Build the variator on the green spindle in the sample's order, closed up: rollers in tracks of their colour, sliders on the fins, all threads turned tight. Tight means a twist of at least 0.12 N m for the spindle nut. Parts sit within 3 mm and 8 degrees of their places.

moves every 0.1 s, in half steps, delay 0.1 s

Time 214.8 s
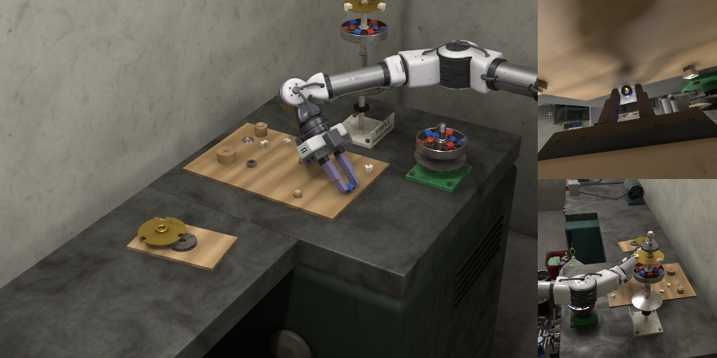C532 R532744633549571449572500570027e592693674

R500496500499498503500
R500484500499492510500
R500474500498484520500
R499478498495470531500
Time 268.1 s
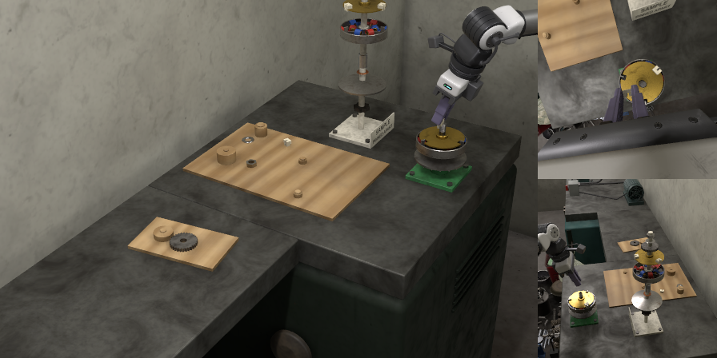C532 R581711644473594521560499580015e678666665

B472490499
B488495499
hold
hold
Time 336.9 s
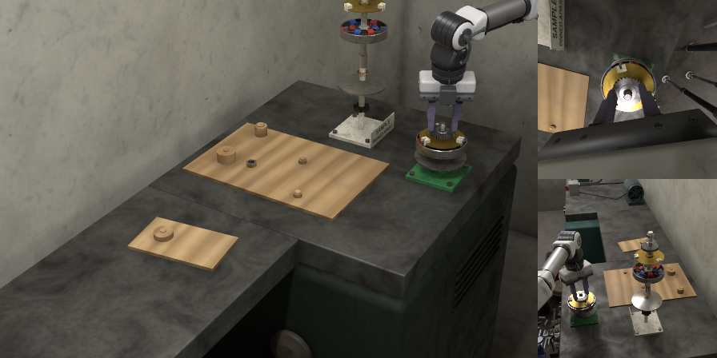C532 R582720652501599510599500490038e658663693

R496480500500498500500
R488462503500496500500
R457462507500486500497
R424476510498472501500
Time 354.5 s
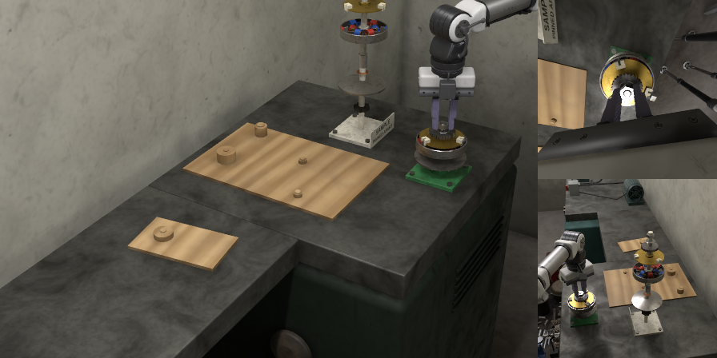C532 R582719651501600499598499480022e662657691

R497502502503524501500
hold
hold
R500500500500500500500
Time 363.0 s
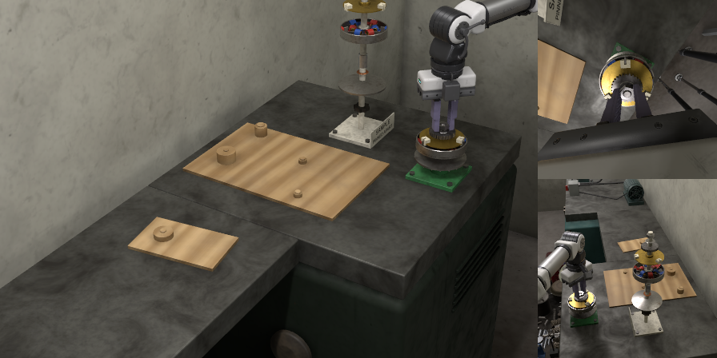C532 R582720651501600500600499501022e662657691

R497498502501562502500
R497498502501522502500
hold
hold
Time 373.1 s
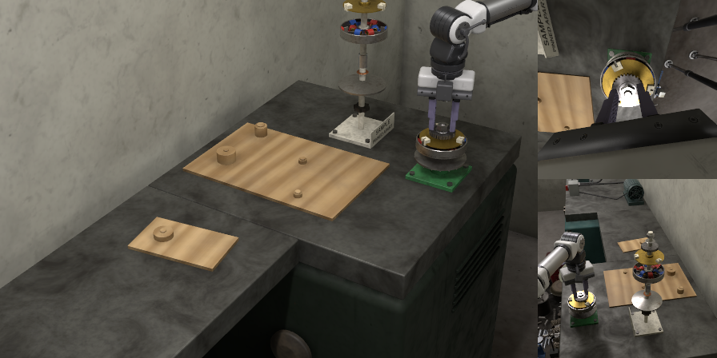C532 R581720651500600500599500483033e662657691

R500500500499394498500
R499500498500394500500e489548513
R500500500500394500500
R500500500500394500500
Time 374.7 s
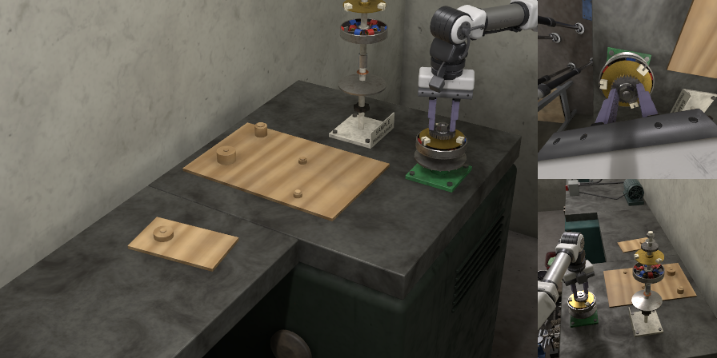C532 R581720651500600500400500509033e659674696

R500500500500394500500e502498499
R500500500500392500500e501492497
R500500500501392497500e496498500
R500500500501394497500e498498501
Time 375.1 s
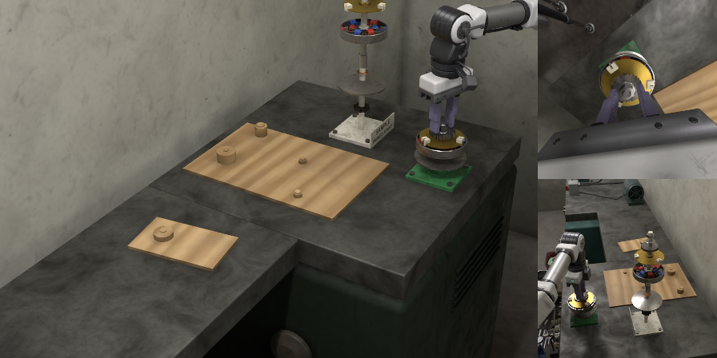C532 R581720651499600500424499435033e659674696

R500500500500394500500e497504499
R500500500500396500500
R500500500500428500500
hold
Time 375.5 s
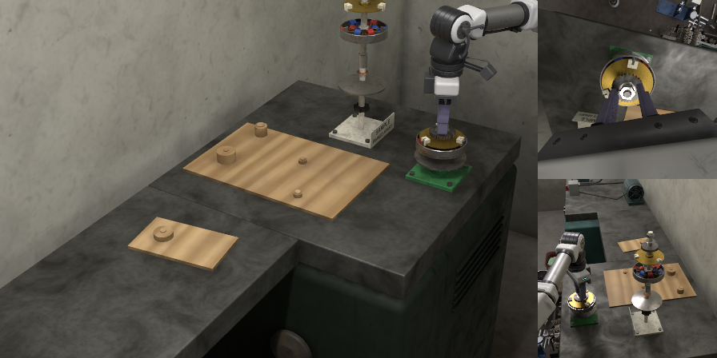C532 R581720651500600500494500400033e659676696

hold
R500500500500500500500
R500502500500500500497
hold
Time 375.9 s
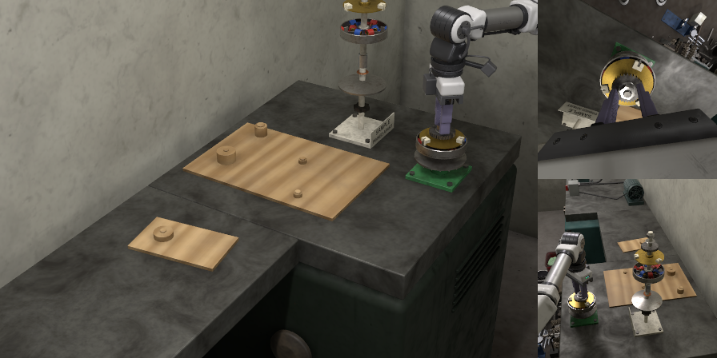C532 R581720651500600500506500400033e658677696

R500500500
hold
hold
hold
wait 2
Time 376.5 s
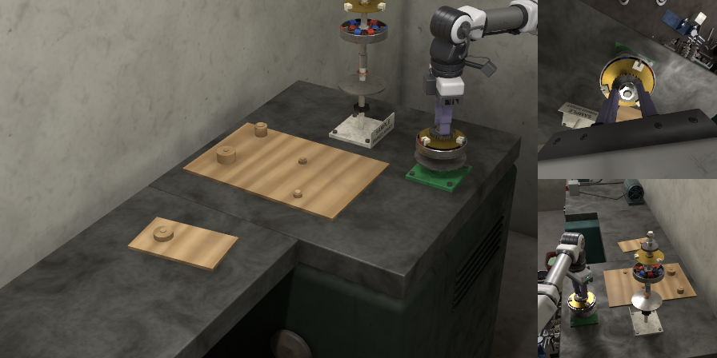C532 R581720651500600500506500400030e658677696

R500500500500500500497
hold
R500500500500500500497
hold
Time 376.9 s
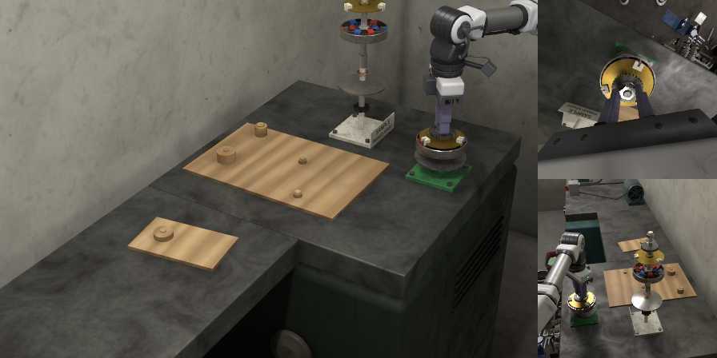C532 R581720651500600500506500400024e658677696

R500500500500500500497
hold
R500500500500500500497
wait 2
R500500500502500499497
hold
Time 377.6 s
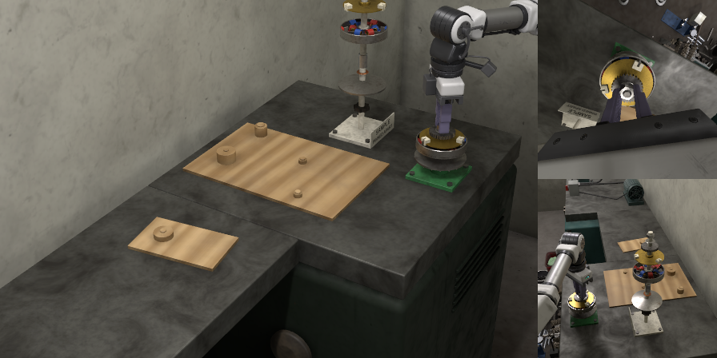C532 R581720651500600499506499400022e658678696

R500500500500500500500
hold
R498500501500516500500
R500500500500558500500
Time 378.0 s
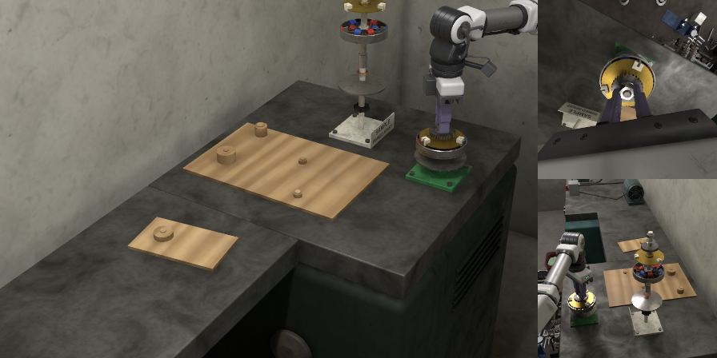C532 R581720651500600500505500400022e658677696

R500500500500592500500
R500500500500604500500
R500500500501606502500
R499500498501608502500
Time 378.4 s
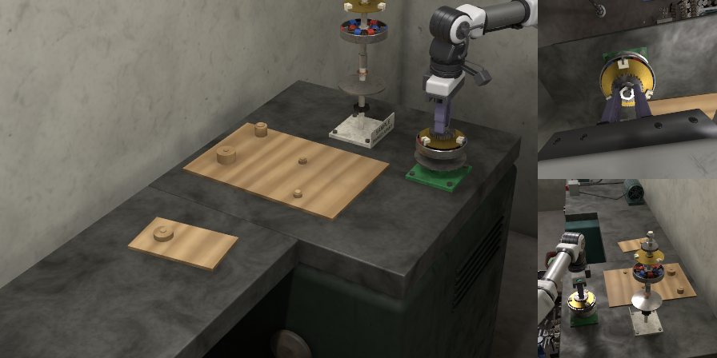C532 R581720651500600500450500413022e659672695

R499500498501608502500e510456489
R499500498499606503500
R499500498499606503500
R496500498500606500500
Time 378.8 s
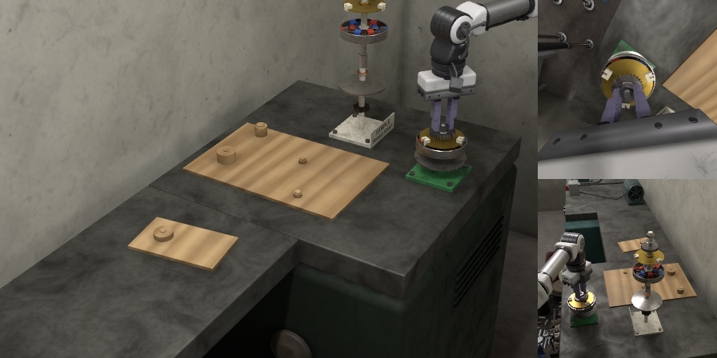C532 R582720651500600500401500486022e662663693

R496500498500606500500e499480494
R496500498499606503500e502490496
R496500498500606504500e501496497
R495500499502608503500e500498500
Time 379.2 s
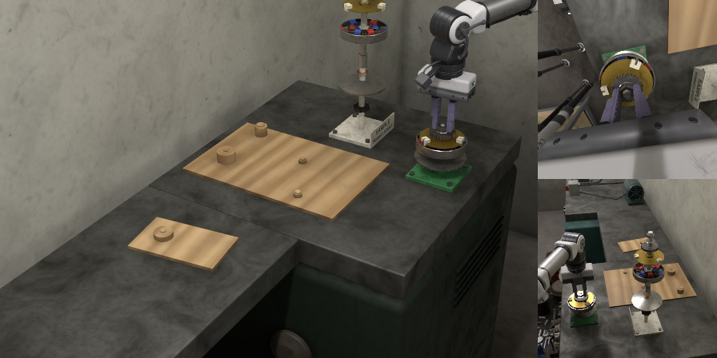C532 R582720651501600500421500561022e662657691

R495500499499608503500e497506502
R495500499499606503500e498504501
R495498499502606503500e497506502
R493498500502606503500e497504502
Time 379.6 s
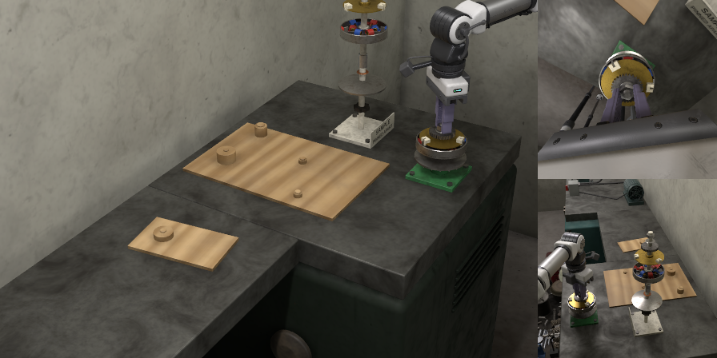C532 R582720651501600500489500599022e662657691

R493498500502606503500e499492498
R494498501502608503500e498500501
R494498501500608504500e502500499
R494498501502606503500e499506503
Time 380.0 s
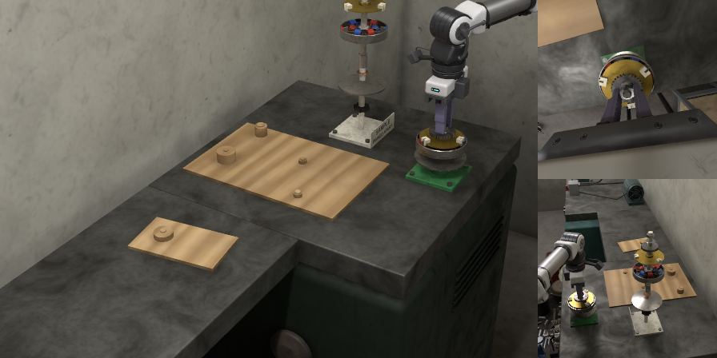C532 R582720651501600500564499577022e662657691

R494498501501606502500
R495498503501608502500e498500501
R495498503501608502500e500498500
R497498502501606502500e499498498
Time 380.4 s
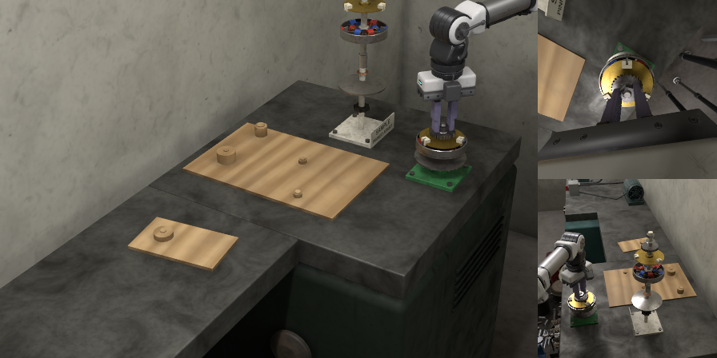C532 R582720651501600500600499507022e662657691

R497498502501590502500e498504501
R497498502501550502500
hold
hold
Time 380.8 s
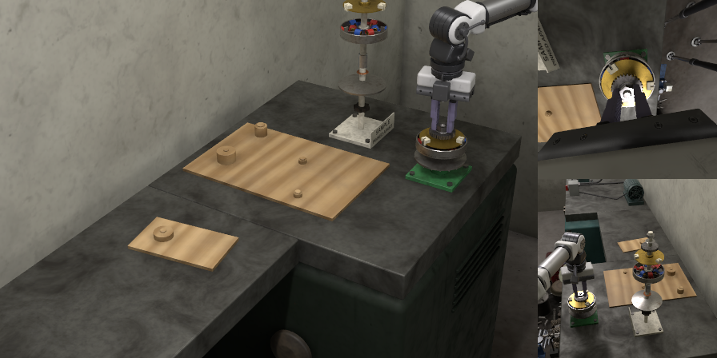C532 R582720651501600499590499456022e662657691

R497498502501498502511
hold
hold
hold
hold
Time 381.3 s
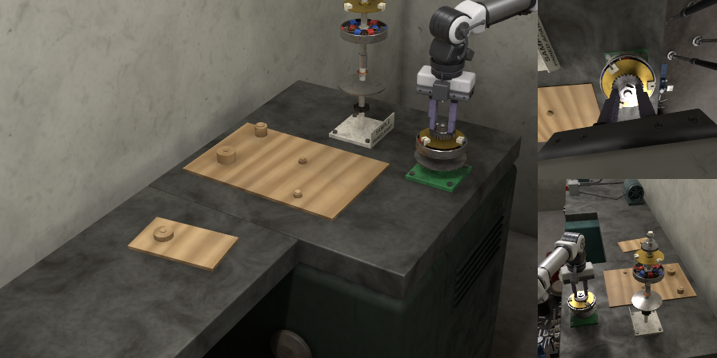C532 R581720651500600499590500457033e662657691

hold
R500500500500498500500
R501500502502464499500
R501500502502420499500e494538513
R500500500499398498500
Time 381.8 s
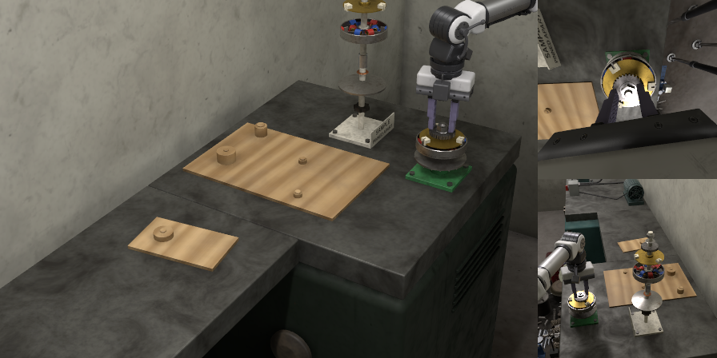C532 R581720651500600500594500467033e662658691

R500500500499394498500
R500500500500394500500
R500500500500394500500
R500500500500394500500
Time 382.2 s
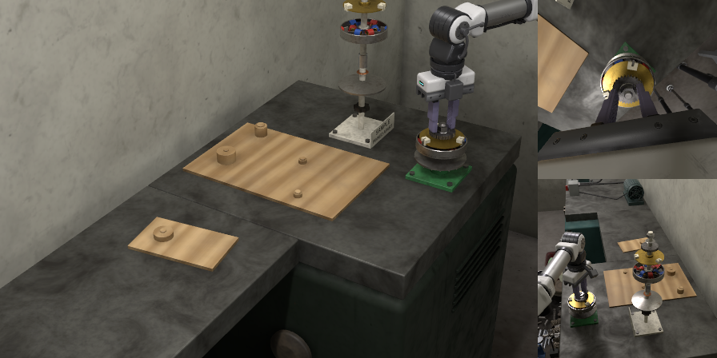C532 R581720651500600500594500534033e660668694

R500500500502392499500
R500500500502392499500e497508502
R500500500499394498500
R500500500499394498500e500502500
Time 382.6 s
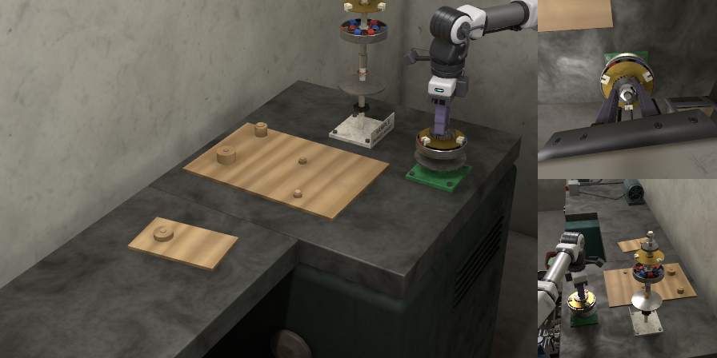C532 R581720651500600501541500591033e659673696

R500500500500392500500e503494498
R500500500500392500500
R500500500500394500500e502498499
R500500500501394497500e503492501
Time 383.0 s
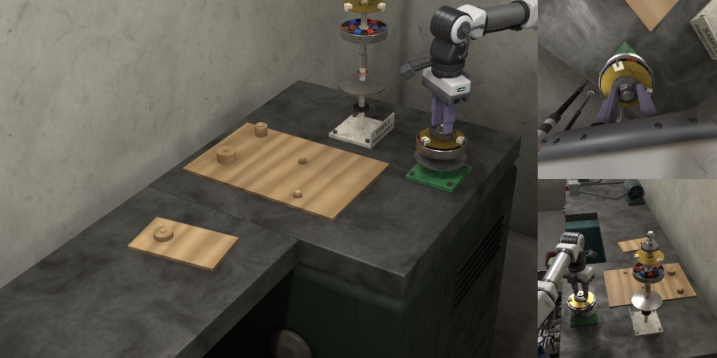C532 R581720651500600500462500593033e659674696

R502500499501394497500
R500500500499392498500e503500501
R498500501500392500500e503492498
R500500500500394500500e503502501
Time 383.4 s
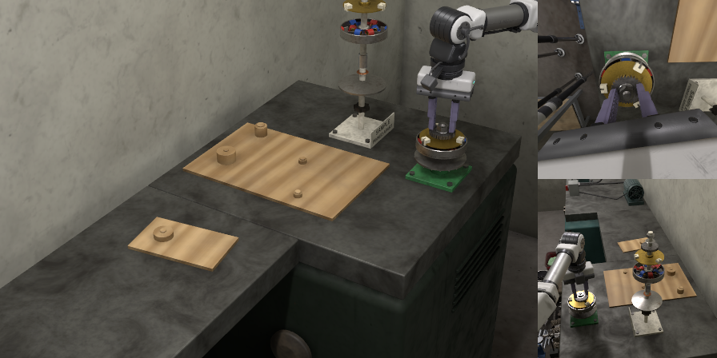C532 R581720651500600500407500537033e659674696

R500500500499394498500e503498501
R500500500499392498500
R500500500500392500500e502496499
R500500500500394500500e503490498
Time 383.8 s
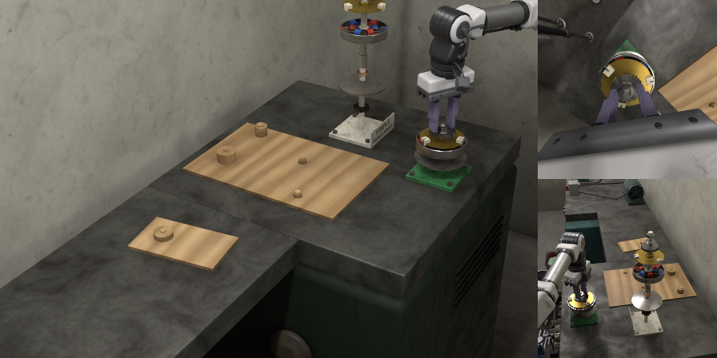C532 R581720651500600500413500450033e659675696

R500500500502394499500
R499500498500392500500e497500499
R500500500499396498500e502494499
R503500501502430499500
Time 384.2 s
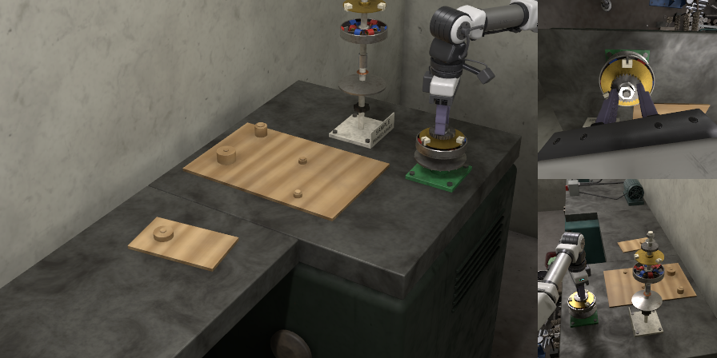C532 R581720651500600500476499403033e659674696

R500500500500472500500
R498500501500494500500
R500500500
hold
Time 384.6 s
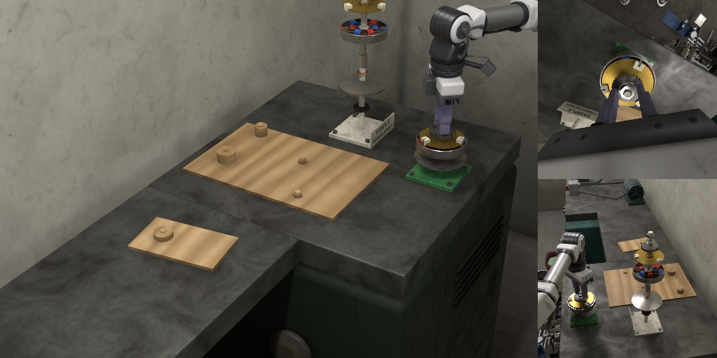C532 R581720651500600500508500400033e659675696

R500500500500500500497
hold
hold
hold
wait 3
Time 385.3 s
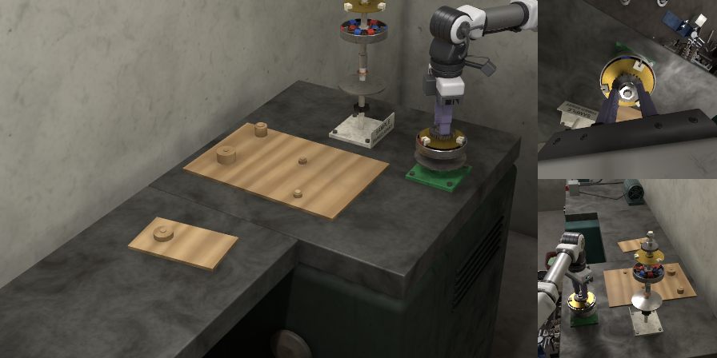C532 R581720651500600500508500400033e659675696

R500500500500500500497
hold
R500500500500500500497
hold
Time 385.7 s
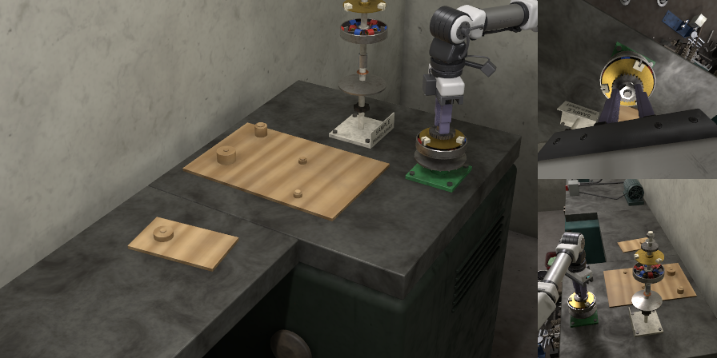C532 R581720651500600500508500400027e659675696

R500500500500500500497
hold
R500500500500502500497
hold
